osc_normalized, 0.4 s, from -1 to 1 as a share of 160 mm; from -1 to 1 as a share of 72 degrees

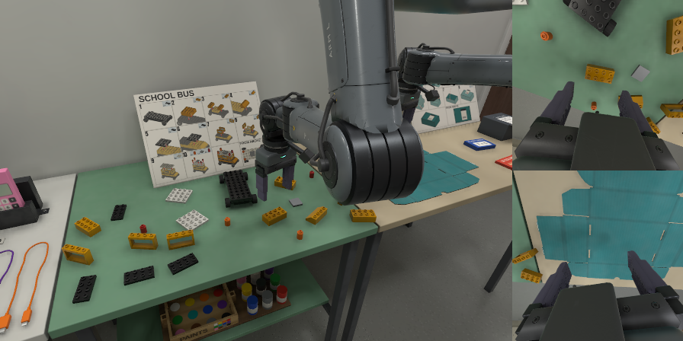R 170 -290 949, 0 0 -100, 0 -100 0, 94. L 212 172 884, 0 0 -100, 1 -100 0, 74. Base. Camera -282 600 1332, 69 -51 -51, -60 -80 0

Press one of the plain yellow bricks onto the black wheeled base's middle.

[0.000, 0.000, 0.000, 0.000, 0.000, 0.000, -1.00, 0.013, -0.016, -0.255, 0.000, 0.002, -0.012, -0.57, 0.000, 0.000, 0.000]
